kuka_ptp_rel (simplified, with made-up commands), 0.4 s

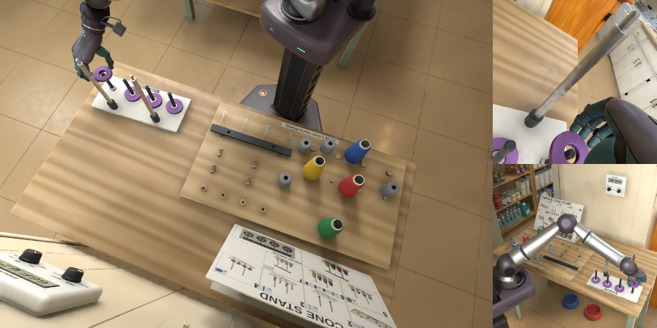R joints 20 61 -39 69 83 52 -87, 614 -359 108, 1 0 -100, 100 1 1, 51, tips 15 13 124, 21 79 125, 4 80 125, -12 74 122, -28 90 109. Torso joints 754. Base. Camera 764 361 871, -27 -20 -94, -65 76 2

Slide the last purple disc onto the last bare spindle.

PTP_REL {A1 0.62, A2 3.76, A3 1.57, A4 -0.03, A5 4.25, A6 -2.57, A7 -4.58}
GRIP(35.9)
SET_torso({t1 1.1})
